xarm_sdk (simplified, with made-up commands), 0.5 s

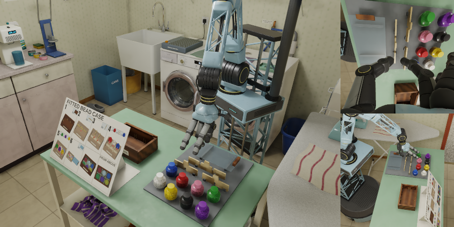R 485 309 986, 7 10 -99, 92 37 10, 17, tips 0 -21 176, 30 124 157, 0 19 178, -30 124 158. Camera 1099 1036 1670, -45 -74 -51, -86 51 1
arm.set_servo_cartesian([484.9, 309.0, 985.5, 174.2, -3.7, 112.2])
arm.set_gripper_position(92)
arm.move_thumb(0.0, -21.2, 175.8)
arm.move_index(30.3, 124.4, 156.8)
arm.move_middle(0.0, 18.6, 177.9)
arm.move_ring(-30.3, 124.0, 157.7)

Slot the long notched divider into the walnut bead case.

arm.set_servo_cartesian([481.1, 318.5, 939.8, 173.5, -4.1, 112.2])
arm.set_gripper_position(95)
arm.move_thumb(0.0, -20.8, 175.6)
arm.move_index(30.3, 124.7, 157.2)
arm.move_middle(0.0, 18.5, 177.5)
arm.move_ring(-30.3, 125.5, 156.5)
